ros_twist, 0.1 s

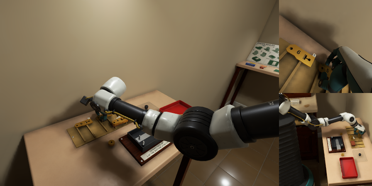R 634 -366 877, -1 -3 -100, 89 -45 0, 12, tips 18 28 107, 18 64 108, 6 45 62, -10 43 56, -22 41 51. Base. Camera 276 65 1313, 33 -82 -47, -90 -42 9

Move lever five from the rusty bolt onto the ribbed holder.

twist: {linear: {x: 0.001, y: -0.001, z: -0.003}, angular: {x: 0.00, y: 0.00, z: 0.00}}
gripper: {position: 0.015}
thumb: {thumb_x: -0.005, thumb_y: -0.021, thumb_z: 0.005}
index: {index_x: -0.003, index_y: 0.025, index_z: 0.000}
middle: {middle_x: 0.000, middle_y: 0.000, middle_z: 0.000}
ring: {ring_x: 0.000, ring_y: 0.000, ring_z: 0.000}
little: {little_x: 0.000, little_y: 0.000, little_z: 0.000}
cmd_vel: {linear: {x: 0.000, y: 0.000}, angular: {z: 0.00}}
